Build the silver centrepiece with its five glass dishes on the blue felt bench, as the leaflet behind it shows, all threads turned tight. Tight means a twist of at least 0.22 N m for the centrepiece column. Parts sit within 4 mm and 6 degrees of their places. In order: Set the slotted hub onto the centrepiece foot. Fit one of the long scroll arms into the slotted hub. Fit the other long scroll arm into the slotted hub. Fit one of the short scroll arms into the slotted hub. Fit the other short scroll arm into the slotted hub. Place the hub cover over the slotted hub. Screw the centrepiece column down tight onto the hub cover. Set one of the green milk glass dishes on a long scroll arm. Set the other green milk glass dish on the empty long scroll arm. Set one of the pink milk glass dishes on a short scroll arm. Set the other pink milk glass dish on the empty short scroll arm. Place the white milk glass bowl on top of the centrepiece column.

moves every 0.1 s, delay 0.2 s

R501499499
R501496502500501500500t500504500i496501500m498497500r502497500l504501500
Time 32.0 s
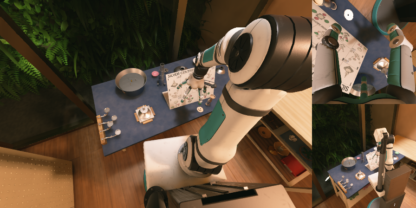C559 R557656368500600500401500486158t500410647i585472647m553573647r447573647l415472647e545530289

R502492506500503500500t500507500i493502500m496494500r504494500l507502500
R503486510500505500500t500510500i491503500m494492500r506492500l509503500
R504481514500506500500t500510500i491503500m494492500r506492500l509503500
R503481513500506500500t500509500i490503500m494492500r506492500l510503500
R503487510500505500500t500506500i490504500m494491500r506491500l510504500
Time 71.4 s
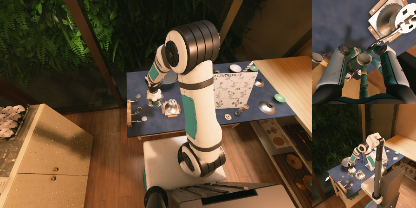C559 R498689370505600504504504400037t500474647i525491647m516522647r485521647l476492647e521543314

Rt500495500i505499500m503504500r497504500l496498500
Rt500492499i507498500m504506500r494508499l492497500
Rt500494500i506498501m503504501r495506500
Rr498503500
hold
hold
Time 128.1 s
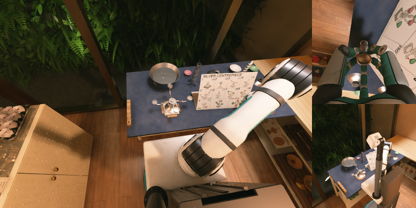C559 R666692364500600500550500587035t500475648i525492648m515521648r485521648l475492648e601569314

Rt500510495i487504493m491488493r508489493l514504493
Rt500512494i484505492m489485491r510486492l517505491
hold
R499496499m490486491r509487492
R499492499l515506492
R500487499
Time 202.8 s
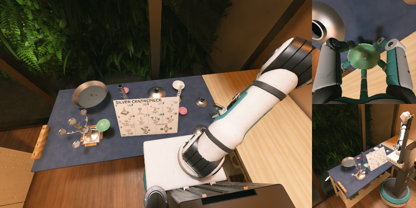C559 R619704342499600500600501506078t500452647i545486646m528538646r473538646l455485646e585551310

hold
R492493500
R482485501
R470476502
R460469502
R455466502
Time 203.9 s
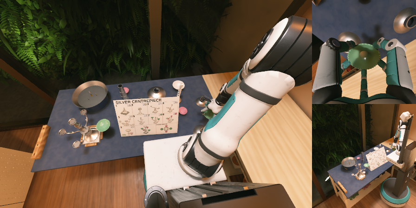C559 R590682344501600500600499507078t500452647i545486646m528538646r473538646l455485646e562535299

R456465500
R455466499
R455466498
R456466499500499501500
R455467498
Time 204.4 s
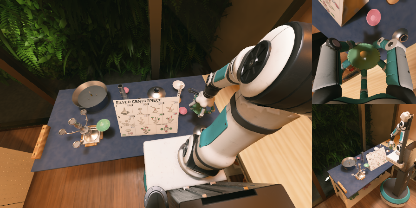C559 R567664344501600500600499508078t500452647i545486646m528538646r473538646l455485646e546528279

R453470498
R450476497
R448483497500499501500
R446490496
R445495495
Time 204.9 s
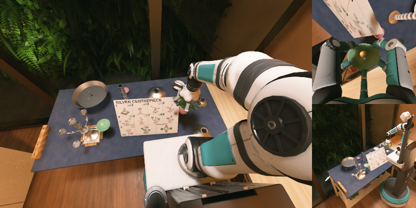C559 R541649343501600500600499509078t500452647i545486646m528538646r473538646l455485646e542528261

R445497494
R445498494499499501500
R445498493
R445498492500499502500
R445498492t500503499m498496499r501497499l503502499
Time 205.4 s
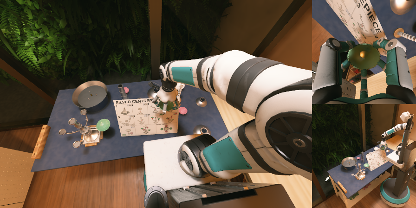C559 R512647340502600500599498510078t500452647i545486646m528538646r473538646l455485646e545528261

R445498491500499501500
R445498490
R445498489
R445497489
R446497488499499502500
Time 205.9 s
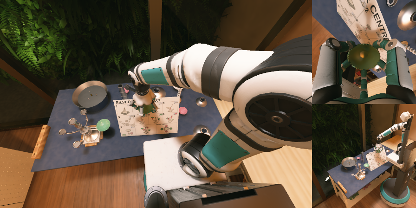C559 R482646334502600501599498511078t500452646i545486646m528537646r472538646l455486646e541528271

R446498487
R446498486500499501500
R446498485
R447498485500499501500
R450498485
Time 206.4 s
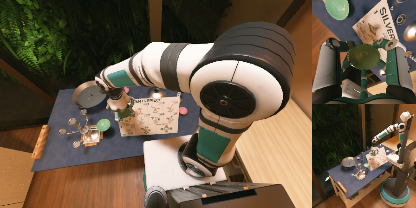C559 R453645327501600501599499513078t500452646i545486646m527537646r472538646l455486646e528529279

R455498486
R467498489i496500500l503500500
R480498493
R492498497
hold
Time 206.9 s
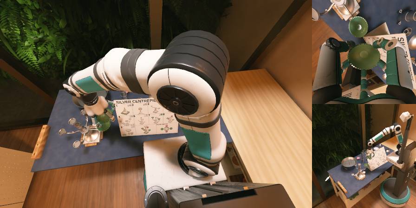C559 R431645320501600501599499513078t500452646i545485647m527537646r472538646l455485646e513534283

hold
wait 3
R502499500
hold
hold
hold
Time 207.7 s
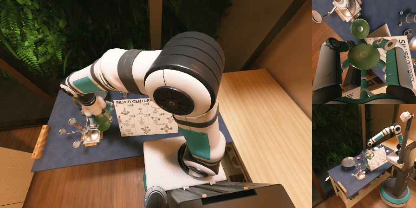C559 R430645320500600500599500513078t500452646i545485647m527537646r472537646l455485647e512534283

B500503500
B501513500
R500499499500499500500 B502527500
B503539500
B503546499
B503546499
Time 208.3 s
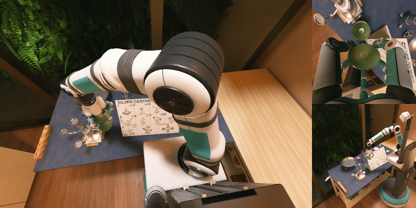C559 R429645320500600500599500514078t500452646i545485647m527537646r472537646l455485647e510534283

B502541500
B501531500
B501518500
hold
hold
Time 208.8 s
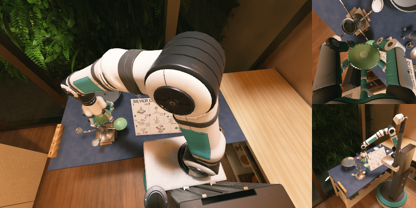C559 R430645320501600500599499514078t500452646i545485647m527537646r472537646l455485647e514534283

hold
hold
hold
hold
Ri497501499m498497499r502498500
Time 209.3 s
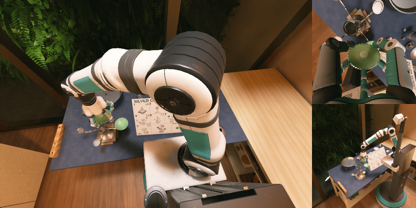C559 R430645320500600500599500514078t500452646i545485647m527537646r472537646l455485647e512534283

hold
hold
hold
R492494498
R482490497
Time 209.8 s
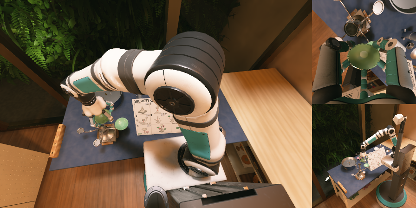C559 R430645320500600500599500514078t500452646i545486646m527537646r472538646l455485647e512534283

R467487495
R456487494500499500500
R449494493
R449504493
R452517493
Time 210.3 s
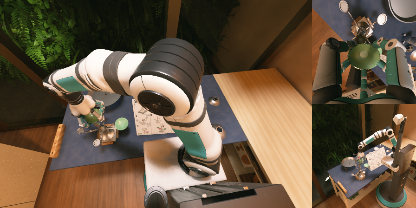C559 R416640318500600500599500515078t500452646i545486646m527537646r472538646l455485647e504538284

R457527494500499501500
R463536495
R469542496
R476544496
R481541497
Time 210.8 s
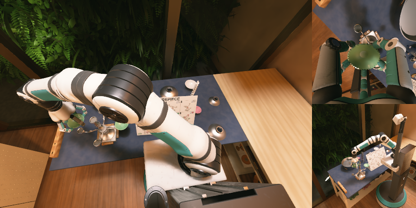C559 R391651315501600500599499516078t500452646i545486646m527537646r472538646l455485647e483553287

R488530498
R494518499
R498507499500499501500
hold
hold
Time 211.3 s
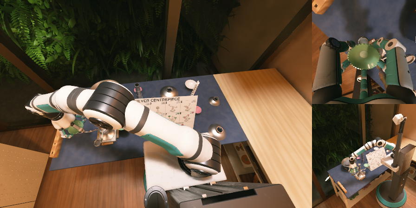C559 R382669314501600500599499516078t500452646i545486646m527537646r472538646l455485647e473566289

hold
R495505503499500499500
R489511506498500498500m499497500l504502500
R491515505499501498500
R498514502
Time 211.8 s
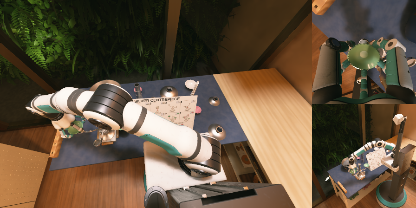C559 R380672315501600499599499517078t500452646i545486646m527537646r472538646l455485647e471568289

R502511499500500500500
R502507499
R501505499
R501504500
R501504499
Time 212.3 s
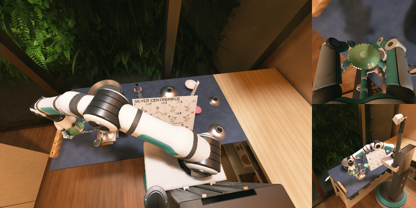C559 R378678316503600498599497517078t500452646i545486646m528537646r473538646l455486647e467575291

R501504499
R502504499
R502503500
hold
hold
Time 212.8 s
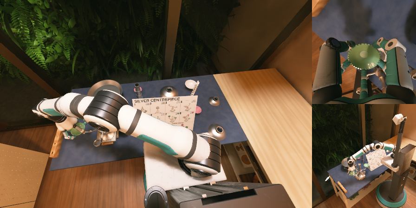C559 R378681316503600498599497517078t500452646i545486646m528537646r473538646l455486647e467577291

R501499499
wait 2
Ri497502500m497498500r501497500l504500499
Rt500501500i499501500m499499500r501498500l502500500
Rt500499500i500499500m501500500r501500500l500501500
Ri501499500m501500500r500501500l499500500
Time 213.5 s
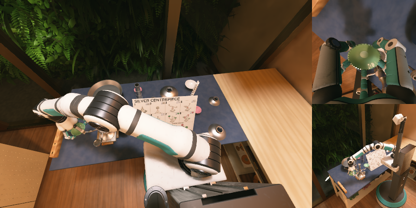C559 R378682316503600498599498516078t500453646i545486646m528537646r473538646l455486647e467577291

Rt500499500m501501500r499501500l499500500
Rt500499500i501500500r499501500l499499500
Rt500498500i502500500m501502500r499502500l498499500
Rt500495500i505498500m503505500r497504500l495498500
Rt500492500i508497500m505508500r495507500l491497500
Ri508497500r495507500
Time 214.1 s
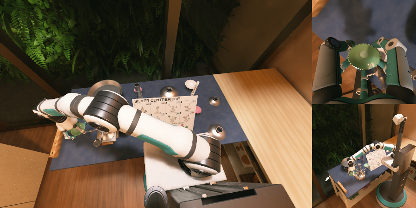C559 R378682316503600498599498516082t500450646i547485647m529539647r472540646l453485647e467577291

Rm503505500
hold
hold
R502494500
R502485500
R502477509t500504500i497501500m498497500r502497500l503501499
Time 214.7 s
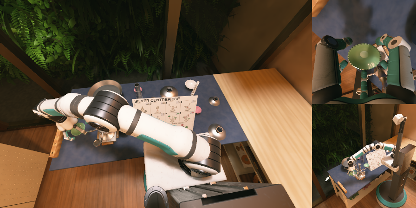C559 R378682316503600498599498516099t500443646i555482647m534546647r466547646l445482647e467577291

R504474527501501500500t500505500i495502500m497496500r503496500l505502499
R506478544501502501500r503496500
R509485552500502501500t500504500i495502500m497496500r503496500l505502500
R512492555500502501500t500503500i496501500m497496500r502496500l504501500
R514494555501503501500t500501500i499500500m499499500r500499500l501500500
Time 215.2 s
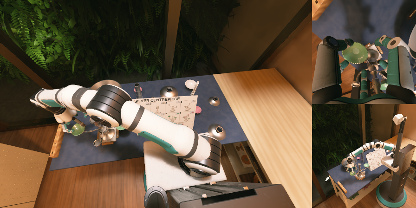C559 R379672326502600499599498515091t500447646i551483647m532543647r469544646l449484646e469575295

R517495553501503501500t500501500i498501500m498498500r501498500l502501500
R519496552501502501500i499500500m500501500r501500500l500500501
R522500552501502501500m500501500
R526504551501503501500m501500500
R529505549
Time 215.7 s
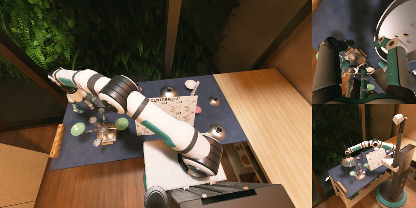C559 R386669355500600499599500511085t500450646i548484647m529540647r470541647l452485646e473579308

R531506547501502500500r499500500l500500499
R533507545501503500500
R536508543500503500500
R539508540500502500500
R542507538501502500500
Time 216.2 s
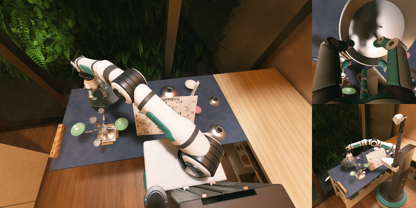C559 R401672382500600500600500506085t500450646i548484647m530541647r470541647l452485647e479583320

R544506536501502500500
R546507533500503500500
R547508531500503500500
R549508529
R549512526501502500500
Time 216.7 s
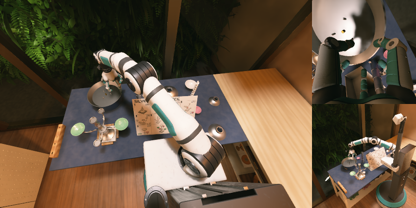C559 R423677403500600500600500502085t500450646i548484647m530541647r470541646l452485646e488583330

R547519522501503500500
R543529518
R537538514500501500500
R530544510500501500500
R524545507
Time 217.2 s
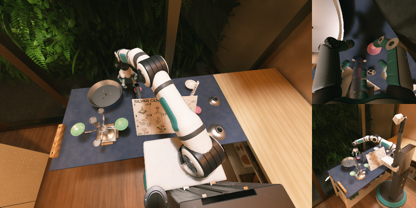C559 R447687416499600500600501497085t500450646i548484647m530541647r470541646l452484646e498583337

R518537505501501500500
R512525503
R507513501
R503505500
R501500499500500500500
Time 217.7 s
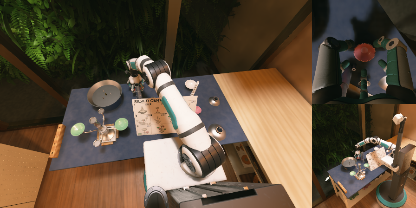C559 R459708420499600500600501496085t500450646i548484647m530541647r470541646l452484646e502593343

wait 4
R501498499
hold
hold
hold
R501504498500501500500
R501508497
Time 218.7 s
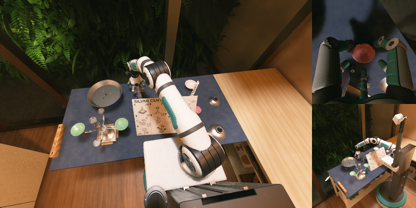C559 R459709420500600500600500496085t500450646i548484647m530541647r470541646l452484646e502593343

R501509497
R501506499500500500500
R501506499
R501506499
R501504499
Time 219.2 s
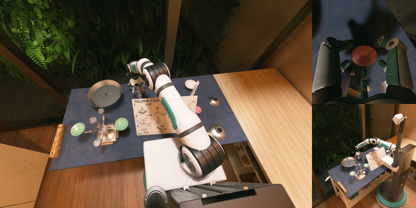C559 R459713420500600500600500495085t500450646i548484647m530541647r470541646l452484646e501596344

hold
R502499499
Rt500501500i498501500m498499500r501499500l501500500
Rt500505500i495502500m496496500r503496500l505501500
Rt500508500i492503500m495493500r505493500l508502500
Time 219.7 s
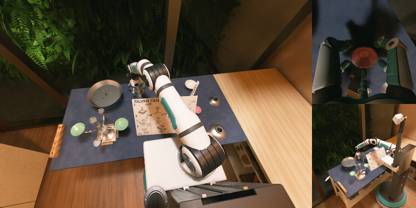C559 R459715420500600500600500495085t500450646i548484647m530541647r470541646l452484646e501597344

Rt500510500i490503500m494491500r507491500l510503500
Rt500501500i497501499m498497499r502498499l503501500
Rt500503500i495502499m496496499r503496499l505502499
Rt500503499i495502499m497496499r503496499l504502499
R501496499
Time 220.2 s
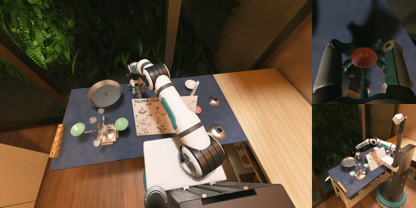C559 R459715420500600500600500495067t500458646i539487646m524533646r476534646l460487646e501597344

R501492499
R501487499t500502500
R501483499
R501477500
R501475499
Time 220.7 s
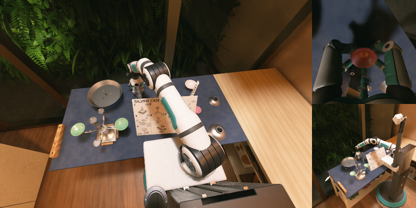C559 R459712420500600500600500495062t500460646i537488646m522531646r477532646l462488646e501595344

R501482499
Rm498498499
hold
hold
R497489497500498500500
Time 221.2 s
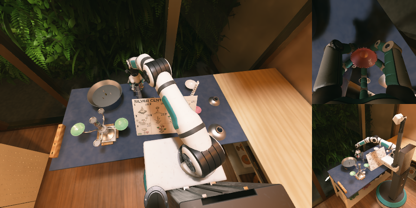C559 R459704420500600500600500495062t500460646i537488646m522531646r477532646l462488646e502589342

R493478494500497500500
R487465491500495500500
R484455488500492500500
R481449486500491500500
R480450484500491500500
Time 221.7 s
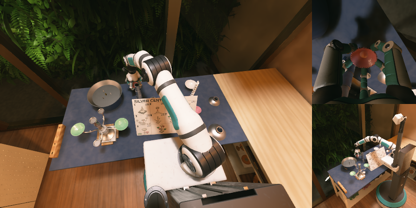C559 R455694417500600500600500501062t500460646i537488646m522531646r477532646l462488646e501585340

R476455480500489500500
R472462476499486500500
R467472469499484500500
R464480464500482500500
R464486460500481500500
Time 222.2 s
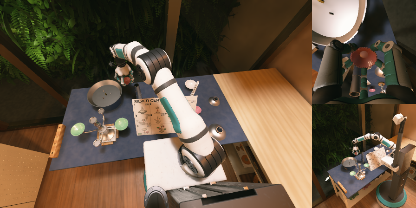C559 R442671407500600500597500523062t500460646i537488646m522531646r477532646l462488646e499572331

R466488458499481500500
R469490456499481500500
R471490455500480501500
R474489453500480501500
R477489451500481500500
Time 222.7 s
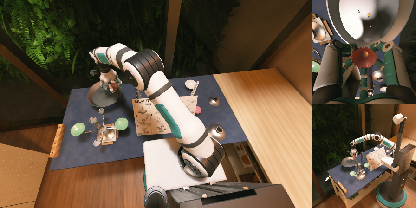C559 R423665385501600500583500555062t500460646i537488646m522531646r477532646l462488646e492565320

R480489449499481500500
R482490449499481500500
R485493451500482500500
R488497455500483500500
R493500466499488500500l503500499
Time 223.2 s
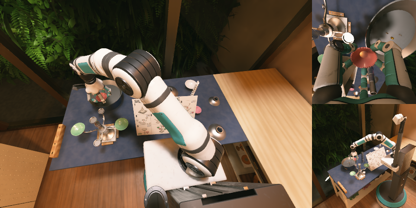C559 R411660359500600500559500581062t500460646i537488646m522531646r477532646l462488646e489557307

R497501479499493500500
R499500491
R501499497500499501500m499498500l503501500
hold
hold
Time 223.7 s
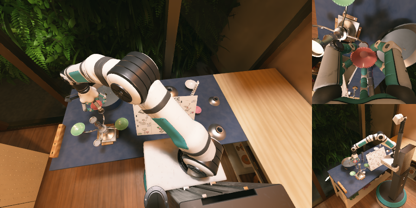C559 R408660347500600500545500589062t500460646i537488646m522531646r477532646l462487646e488554301

R501511499498500497500
R501523499496500495500
R500522499
R501511500
R502504499
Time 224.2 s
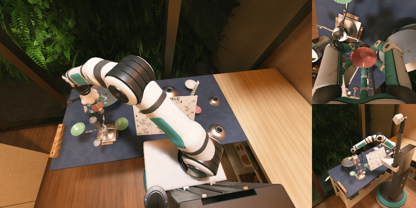C559 R408667347505600496545501589062t500460646i537488646m522531646r477532646l462488646e485558302

R502504499
R501504499
R501504499
R501504499i497500499
R501504499
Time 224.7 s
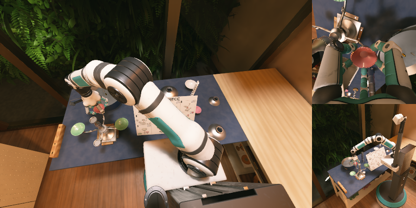C559 R408670347504600496545501589062t500460646i537488646m522531646r477532646l462488646e484560303

hold
Ri497501499
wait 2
Ri499500500r500499500l501500500
Rt500499500i500499500m500499500r501500500l500500501
Ri501500500m500501500r500501500l499500500
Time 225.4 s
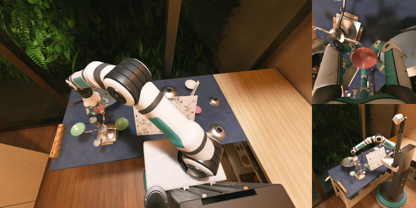C559 R408672347504600496545501589061t500461646i536488646m522531646r478531646l463488646e483561304

Rt500499500i501500500m501501500r499501500
Rt500499500i501500500m501502500r499501500l499500499
Rt500498500i502499500r499501500l498499500
Rt500495500i505498500m503504500r497504500l495498500
Rt500491500i509497500m506508500r495507500l492497500
Ri509498500m506508500r494507500l492497500
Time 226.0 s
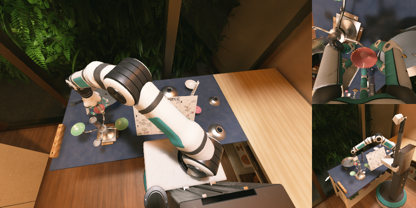C559 R408672347504600496545501589064t500459646i538487646m523532646r477532646l462488646e483561304

Rr496505500l494498500
hold
hold
R502494499
R502485499
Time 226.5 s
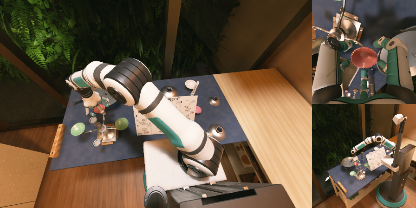C559 R408672347504600496545501589083t500450646i547485646m529540646r471540646l453484646e483561304

R510475501501498500500
R526469503501496501500
R541469504500494501500
R549473505500493501500
R552478505501492501500
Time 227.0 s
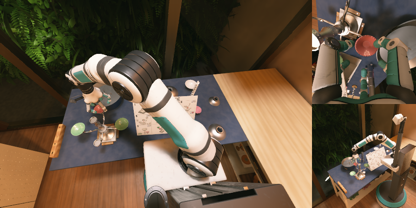C559 R415661348503600497541501591084t500450646i548485646m529541646r471540646l452484646e489554302

R553480505501492501500
R554482506501492501500
R555484506500492500500
R556486506500492500500
R556490506501492501500
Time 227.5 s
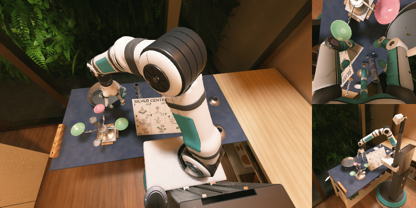C559 R442651351501600499527501596084t500450646i548485646m529541646r471540646l452484646e509539296

R556493506501491500500
R556496506500491500500
R556498506500492499500
R557499507500492499500
R557499507500491499500
